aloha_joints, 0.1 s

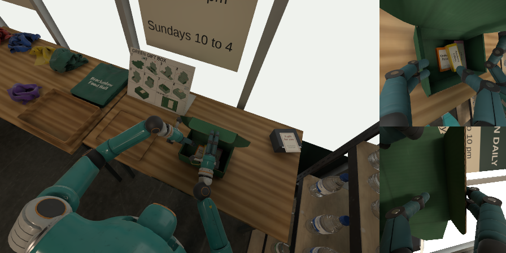R joints 24 11 -34 106 -59 -35 69, 554 -30 202, 96 20 19, -18 -5 98, 56, tips 0 -35 146, 12 38 147, -12 38 147. L joints 46 34 -26 102 57 -80 132, 525 80 112, 34 -49 -80, -17 -87 45, 53, tips 0 36 146, 12 -35 147, -12 -34 146. Torso joints 483. Base. Camera 128 -106 904, 51 23 -83, 44 -90 2
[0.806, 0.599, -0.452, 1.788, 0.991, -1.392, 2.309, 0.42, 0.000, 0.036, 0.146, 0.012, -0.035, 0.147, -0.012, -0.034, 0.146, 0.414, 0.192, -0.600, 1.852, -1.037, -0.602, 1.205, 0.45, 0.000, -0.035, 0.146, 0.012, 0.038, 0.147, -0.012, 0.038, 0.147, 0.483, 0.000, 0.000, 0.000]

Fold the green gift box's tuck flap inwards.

[0.802, 0.597, -0.452, 1.783, 0.991, -1.388, 2.306, 0.46, 0.000, 0.036, 0.146, 0.012, -0.034, 0.147, -0.012, -0.045, 0.148, 0.449, 0.238, -0.634, 1.926, -0.739, -0.777, 0.989, 0.33, 0.000, -0.035, 0.146, 0.012, 0.031, 0.146, -0.012, 0.033, 0.146, 0.482, 0.000, 0.000, 0.000]
